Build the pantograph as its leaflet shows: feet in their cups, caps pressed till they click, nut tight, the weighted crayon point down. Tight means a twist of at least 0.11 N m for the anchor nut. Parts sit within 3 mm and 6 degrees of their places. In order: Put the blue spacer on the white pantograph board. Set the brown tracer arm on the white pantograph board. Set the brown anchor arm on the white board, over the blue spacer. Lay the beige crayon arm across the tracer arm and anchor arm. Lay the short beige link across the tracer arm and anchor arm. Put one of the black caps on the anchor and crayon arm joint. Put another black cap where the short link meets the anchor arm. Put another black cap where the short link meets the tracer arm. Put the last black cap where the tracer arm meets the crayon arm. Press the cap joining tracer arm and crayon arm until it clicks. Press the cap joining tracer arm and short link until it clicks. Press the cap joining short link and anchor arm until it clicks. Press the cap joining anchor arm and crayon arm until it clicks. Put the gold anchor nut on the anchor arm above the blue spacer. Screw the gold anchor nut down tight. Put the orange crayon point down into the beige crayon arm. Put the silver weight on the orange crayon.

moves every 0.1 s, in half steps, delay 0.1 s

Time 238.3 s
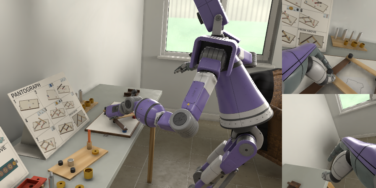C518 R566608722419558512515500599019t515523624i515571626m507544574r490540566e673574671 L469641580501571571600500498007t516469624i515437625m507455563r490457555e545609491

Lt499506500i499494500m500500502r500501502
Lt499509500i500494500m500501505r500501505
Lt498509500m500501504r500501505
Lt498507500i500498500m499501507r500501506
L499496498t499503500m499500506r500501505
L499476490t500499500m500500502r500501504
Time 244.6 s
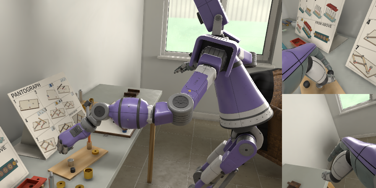C518 R566608722419558512515500599019t515523624i515571626m507544574r490540566e673574671 L431634485467588534573501569006t515469625i516441626m506456566r490458558e540586474

L538460572502528499500t502489497i502511496m500499498r500499498
L534466565502524499500t502487497i502512496
L529474558501522497500t502486496i502514495m500500499
L528478554501520497500t502484495i502515495m500500499
L526482548500518500500
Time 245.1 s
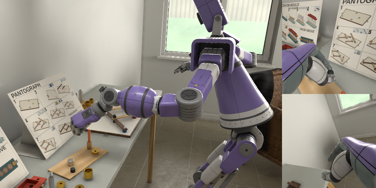C518 R566608722419558512515500599019t515523624i515571626m507544574r490540566e673574671 L440625502476588540586500551006t516469625i516442626m506455564r490457556e544580468

L527486550500516500500t501489497i502510497
L528486552502518499500t501493498i501507497
L530486560502520499500m500500501r500500501
L535486568500524500500e501486496
L541488579500526500500i501508498m500500502e497488497
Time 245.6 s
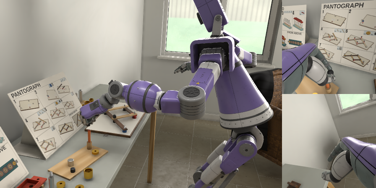C518 R566608722419558512515500599019t515523624i515571626m507544574r490540566e673574671 L448621517483588544593500536006t516469624i516441625m506455563r490457557e545578467

L544492584500528500500
L546494590501530497500t500492498
L545490593502530499500t500493498
L548492596500532500500t500491498i501509497
L550494595500532500500t501490497i502511496m500500499
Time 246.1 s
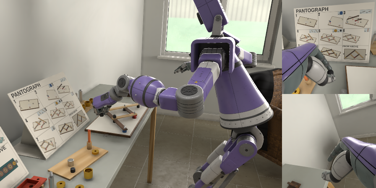C518 R566608722419558512515500599019t515523624i515571626m507544574r490540566e673574671 L460619540495588546599500511006t516469624i516441626m506455565r490457557e543579469

L548494594502532499500t501488497i502512496m500500498r500500499
L548502594502530499500t501487496i502513496
L548508594500530500500t501485495i502514495
L547514592500530500500t501487496i502513496
L546520590502530499500t501489497i502512496
